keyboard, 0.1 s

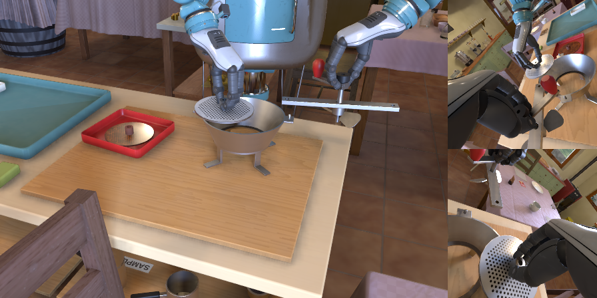R 10 345 757, -1 100 0, 58 0 -82, 12, tips 15 32 124, 21 59 125, 4 59 125. L 229 293 747, -16 99 3, 93 14 34, 12, tips 15 -32 124, 21 -58 126, 4 -60 125. Base. Camera 521, 1 52 86, 100 -2 0

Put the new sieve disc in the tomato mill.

R> d9 f9 w14 q3 x12 L> x12
